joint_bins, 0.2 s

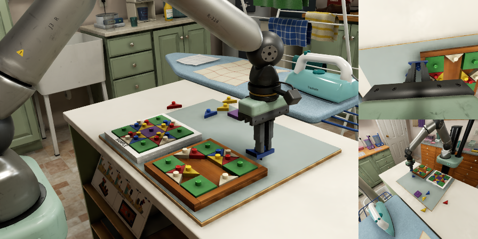R joints 2 40 -23 92 19 51 60, 579 -176 80, 1 -1 -100, -100 4 -1, 12. Torso joints 541. Base. Camera 35 -686 473, 49 78 -40, 83 -56 -7

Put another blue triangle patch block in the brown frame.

122 109 126 161 125 113 125 0 128 128 128 128
